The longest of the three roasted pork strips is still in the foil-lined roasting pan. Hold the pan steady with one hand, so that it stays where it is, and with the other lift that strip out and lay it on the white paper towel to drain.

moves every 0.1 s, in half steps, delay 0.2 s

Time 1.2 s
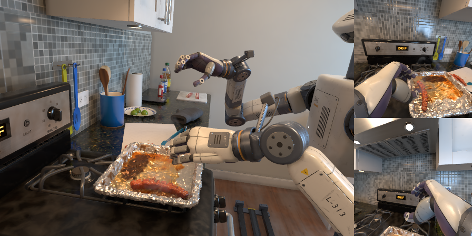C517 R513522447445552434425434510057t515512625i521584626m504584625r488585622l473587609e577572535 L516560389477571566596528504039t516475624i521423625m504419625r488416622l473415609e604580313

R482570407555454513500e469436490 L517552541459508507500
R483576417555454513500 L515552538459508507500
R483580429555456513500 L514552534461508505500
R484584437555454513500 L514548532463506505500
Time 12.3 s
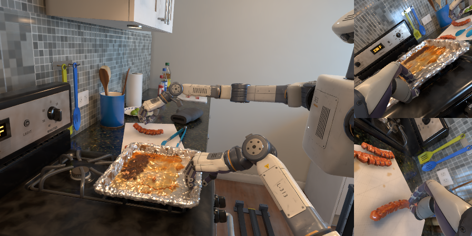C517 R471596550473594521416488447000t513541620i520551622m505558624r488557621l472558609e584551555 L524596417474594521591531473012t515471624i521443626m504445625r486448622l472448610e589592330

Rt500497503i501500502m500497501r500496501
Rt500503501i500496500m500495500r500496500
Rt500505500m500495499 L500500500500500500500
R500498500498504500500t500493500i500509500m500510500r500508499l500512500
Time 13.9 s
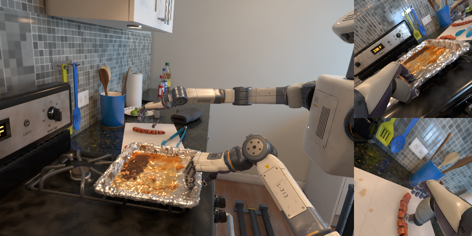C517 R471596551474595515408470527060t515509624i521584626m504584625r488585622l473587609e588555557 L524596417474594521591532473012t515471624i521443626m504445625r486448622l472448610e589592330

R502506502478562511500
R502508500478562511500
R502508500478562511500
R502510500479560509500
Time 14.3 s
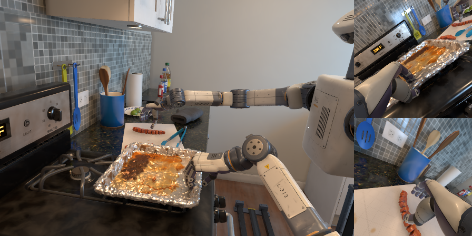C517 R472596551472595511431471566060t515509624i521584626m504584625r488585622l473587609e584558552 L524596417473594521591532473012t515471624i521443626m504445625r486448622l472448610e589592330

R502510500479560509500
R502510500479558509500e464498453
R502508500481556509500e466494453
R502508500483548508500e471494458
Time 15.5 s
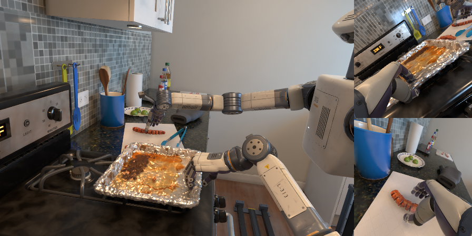C517 R473601551466594509503491600060t515509624i521584626m504584625r488585622l473587609e571560534 L524596417473594521591532473012t515471624i521443626m504445625r486448622l472448610e590592330

R498514500t500506500m500495500l500496500
R498524500t500505500i500495500m500495500r500495500l500496500
R498526500500498500500t500504500i500495500m500495500r500495500l500496500
R500524500t500504500i500495500m500495500r500495500
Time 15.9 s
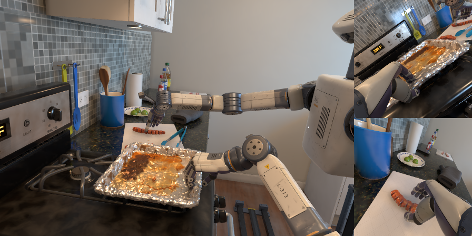C517 R472602552466594509503492600051t515514624i521580626m504580625r488581622l473583610e571560534 L524596417473594521591532473012t515471624i521443626m504445625r486448622l472448610e590592330

R500518500t500504500i500495500m500495500r500495500l500497500
R500510500t500504500i500494500m500495500r500495500l500497500
Rt500504500i500494500m500495500r500495500l500496500
R500502500t500504500i500494500m500495500r500495500
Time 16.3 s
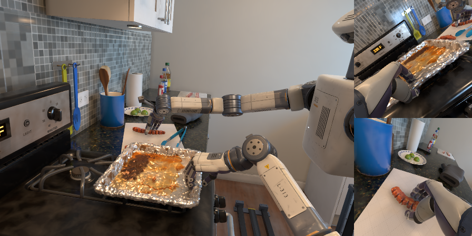C517 R472606552466594509502492600041t515519624i521575626m504574625r488575622l473579610e571562533 L524596417474594521591532473012t515471624i521443626m504445625r486448622l472448610e590592330

Rt500504500i500494500m500495500r500495500l500496500
Rt500504500i500494500m500495500r500495500l500496500
Rt500505500i500494500m500495500r500495500l500496500
Rt500499500i500499500m500495500r500495500l500496500
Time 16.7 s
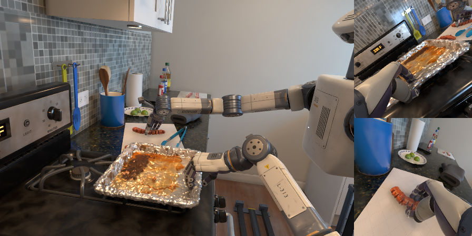C517 R472607552466594509502491600030t515523625i521568626m504568625r488569622l473575610e571562533 L524596417473594521591532473012t515471624i521443626m504445625r486448622l472448610e590592330

Ri500500499m500495500r500494500l500495500
Rt500504499i500496499m500499500r500499500l500493500
Rt501514497i500491498m500499499r500499499l500490500
Rt501522494i500488497m500498498r500498499
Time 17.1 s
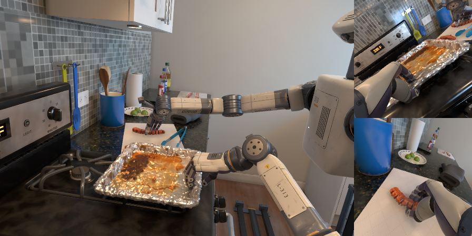C517 R472607552466594509502491600027t515522625i521566626m504563626r488565622l472569610e571562533 L524596417473594521591532473012t515471624i521443626m504445625r486448622l472448610e590592330

Rt501526493i500486496m500495498l501498499
Rl501497499
Rt499519495i499488496m500497499
Rt499517496i499488497m500498499l501499500
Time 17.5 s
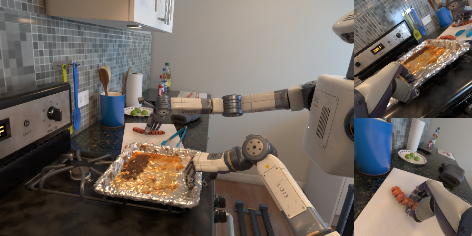C517 R472607552466594509502491600023t517525624i521564626m504562625r488563621l472563610e571562533 L524596417473594521591532473012t515471624i521443626m504445625r486448622l472448610e590592330

R500498500t499520494i499486496m500497498r500498500l501498500
R500490500t499522493m501496498
R498478498t499519495i500487496m501497499l501498499
R497462492t498516496i500489497m500498500
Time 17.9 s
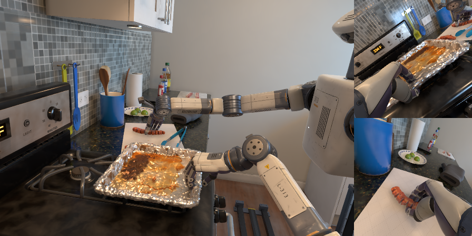C517 R472607552466594509502491600023t516525625i521564626m504562625r488563621l472564610e571562533 L524596417473594521591532473012t515471624i521443626m504445625r486448622l472448610e590592330

R498458486
R498466482t498517495i500488496m500498499l501500500
R498480484t499520494i500487496m500497498r500498499
Rt499522493i499486495
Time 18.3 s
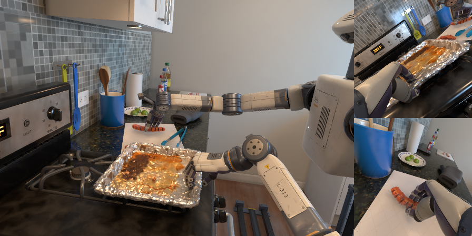C517 R472601550466594509502492600023t516525625i521564626m504562625r488563622l473564609e571560534 L524596417474594521591532473012t515471624i521443626m504445625r486448622l472448610e590592330

R499496496t500523493l500499500
hold
hold
R500514500
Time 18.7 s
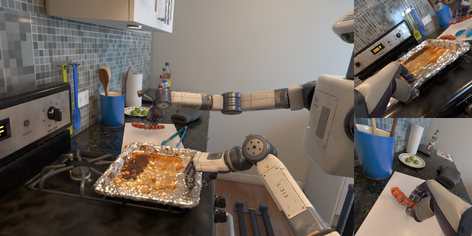C517 R472598548466594509502492600023t515525624i520564626m504562624r488563621l473565609e570560533 L524596417474594521591532473012t515471624i521443626m504445625r486448622l472448610e589592330

R500528500 Lt499485496m499502499r502506497
R502538500
R500536500
R500530500 Lr501505498
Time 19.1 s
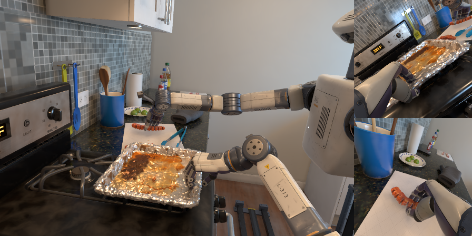C517 R472600548466594509502492600022t515525624i520564626m504562624r488563621l473565610e570561532 L524596417473594521591532473012t515471624i521443626m504445625r486448622l472448610e590592330

R500520500
hold
hold
R500504500
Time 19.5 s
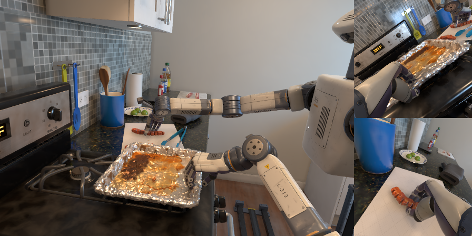C517 R472607548466594509502492600022t515525624i520564626m504562624r488563621l473565610e570563531 L524596417474594521591532473012t515471624i521443626m503445625r487448622l472448610e589592330

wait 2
R500500500
Rt499522493
hold
Lm500501500r501506497
Rt499514497i500491498m500498500r500499500l500499500 Lt500491498i500506498r501504498
Rt500502500i500498500m500499500r500499500l500499500 L500500500496500499500t500498500i500501500m500501500r500501500
Rt500498500i500502500m500502500r500502500l500502500 L500500500496498499500t500502500i500498500m500498500r500498500l500498500
R500496500t500497500i500504500m500504500r500504500l500504500 L502500500496498499500t500504500i500496500m500496500r500496500l500496500
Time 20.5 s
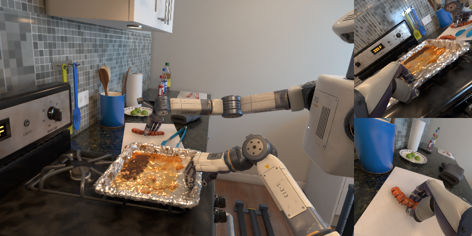C517 R472607548466594509502492600023t515525624i520564626m504562625r488563621l472565610e570563531 L524596417473594521591532473013t515471624i521443626m503445626r487448622l472448610e589592330

R500484500t500494499i500509499m500510500r500510500l500510500 L504500501t500507499i500487500m500488499r500487501l500492500
R502468500t500482499i500521499m500519500r500518500l499520500 L506500499498500502500t500518499i499477498m500478499r500475500l500476500
R506454499t500485499i500518499m500519500l500516500 L506498499t500517500i500481499m501481500r500473499l499476501
R513442496t500491500i501511500r500513500l501510499 L504490499498500500500t500510500i500486499m501484500
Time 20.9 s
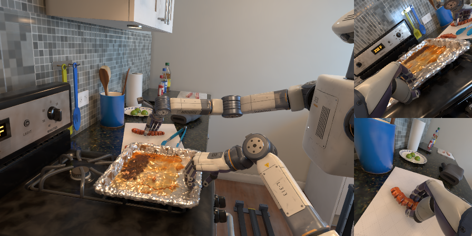C517 R472606548466594509502492600031t515521625i520569626m504566625r488567622l472569610e570563531 L524596417473595519591531473022t515476624i521438627m503440625r487443623l472444609e589593331

R519434494l501504499 L502476498t500502500i500495500r500492499l501488499
R525432493 L501458496498500500500i500498500m500496500
R534434490t500501500l500502500 L503444492
R542438488e518486535 L504432484498498502500
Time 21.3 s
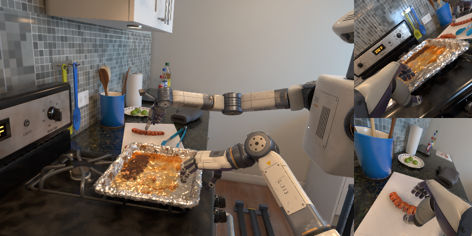C517 R473597547466594509502491600063t515507624i521586625m504584625r488584622l472585610e571560535 L525594416473595518591531473057t515491624i521418626m504419625r487417622l471421610e588592331

R548442486e519484537 L507428475496498501500
R552446485 L509430465
R551452485 L509438461
R542466486 L509454465498500500500
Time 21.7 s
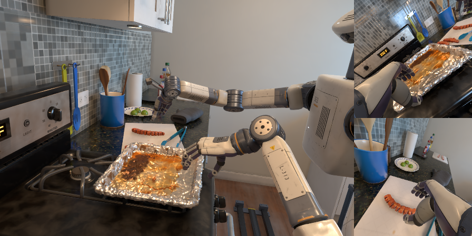C517 R480584545466593509502491600062t515508624i521586625m504585625r488586622l472588609e575557542 L525583414472595516591532473058t515490624i521417625m504417625r487416622l472415609e582587331

R530480490 L507470475
R515492496 L502486486
hold
hold
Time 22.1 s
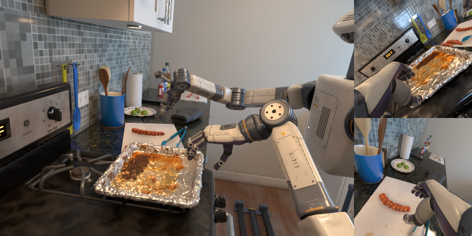C517 R490575542465593509502491600062t515508624i521586625m504585625r488586622l472588609e579557547 L527572407472595515591531472058t515490624i521417625m504417625r487416622l472415609e580581327

hold
hold
hold
hold
hold
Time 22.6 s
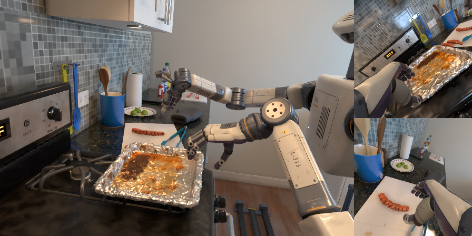C517 R491575542466594509502492600062t515508624i521586625m504585625r488586622l472588609e579557547 L527571406472595515591531472058t515490624i521417625m504417625r487416622l472415609e580581326

hold
hold
hold
hold
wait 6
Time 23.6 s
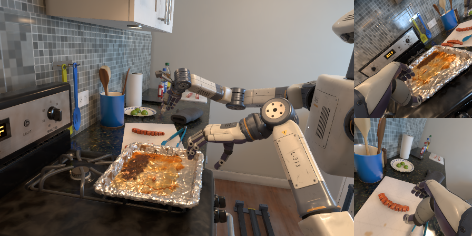C517 R491575542466594509502492600062t515508624i521586625m504585625r488586622l472588609e579557547 L527571406472595515591531472058t515490624i521417625m504417625r487416622l472415609e580581326

done
